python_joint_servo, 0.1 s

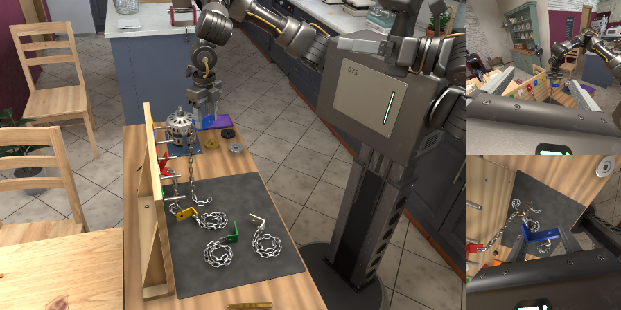R joints 127 39 -120 110 -72 25 50, 498 -291 305, 1 5 -100, -95 -32 -2, 60. L joints 103 51 -37 141 -53 -2 -59, 385 96 637, 44 -90 -7, -86 -39 -33, 110. Torso joints 818. Base. Camera 967 529 872, -46 -66 -60, -83 56 2
right.servo_j([2.217, 0.680, -2.101, 1.922, -1.257, 0.437, 0.866])
right.gripper.move(0.060)
left.servo_j([1.797, 0.891, -0.654, 2.454, -0.930, -0.034, -1.022])
left.gripper.move(0.110)
torso.move(0.818)
base.move(0.000, 0.000, 0.000)

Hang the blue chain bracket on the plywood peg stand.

right.servo_j([2.236, 0.650, -2.095, 1.841, -1.277, 0.509, 1.096])
right.gripper.move(0.050)
left.servo_j([1.800, 0.890, -0.654, 2.452, -0.931, -0.032, -1.021])
torso.move(0.817)
